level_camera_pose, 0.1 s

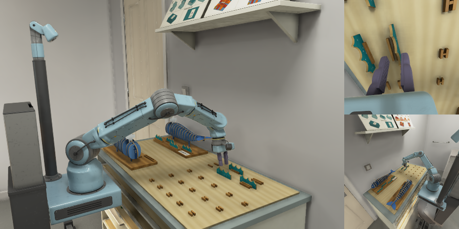R 222 484 1261, 11 98 -19, -86 0 -52, 23. Base. Camera 1362, 0 19 98, 100 2 0
R556621565511598481414500448023 B500500500

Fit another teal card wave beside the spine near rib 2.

R556622565
